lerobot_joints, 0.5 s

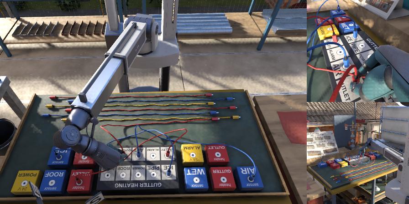R joints 19 94 282 45 -102 -44, 749 -93 79, -44 36 -82, 72 69 -8, 0, tips 14 41 122, 16 62 122, 7 33 70, -8 29 64, -17 31 56. Torso joints 575. Base. Camera 1142 5 849, -64 4 -77, 6 100 0
{"j1.pos": 19.4, "j2.pos": 93.6, "j3.pos": 281.6, "j4.pos": 45.1, "j5.pos": -101.8, "j6.pos": -43.9, "grip.pos": 0, "thumb_x.pos": 14.0, "thumb_y.pos": 40.5, "thumb_z.pos": 122.4, "index_x.pos": 15.6, "index_y.pos": 62.5, "index_z.pos": 122.2, "middle_x.pos": 6.7, "middle_y.pos": 32.9, "middle_z.pos": 70.2, "ring_x.pos": -8.1, "ring_y.pos": 28.9, "ring_z.pos": 63.6, "little_x.pos": -17.4, "little_y.pos": 31.0, "little_z.pos": 56.3, "t1.pos": 575.4, "forward.pos": 0.0, "left.pos": 0.0, "turn_left.pos": 0.0}

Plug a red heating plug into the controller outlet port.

{"j1.pos": 17.8, "j2.pos": 95.6, "j3.pos": 243.7, "j4.pos": 37.6, "j5.pos": -93.4, "j6.pos": -51.2, "grip.pos": 0, "thumb_x.pos": 17.5, "thumb_y.pos": 60.6, "thumb_z.pos": 113.9, "index_x.pos": 18.2, "index_y.pos": 44.9, "index_z.pos": 117.2, "middle_x.pos": 6.7, "middle_y.pos": 33.0, "middle_z.pos": 69.3, "ring_x.pos": -7.8, "ring_y.pos": 28.4, "ring_z.pos": 62.8, "little_x.pos": -16.3, "little_y.pos": 31.0, "little_z.pos": 56.9, "t1.pos": 575.1, "forward.pos": 0.2, "left.pos": -0.1, "turn_left.pos": 0.0}
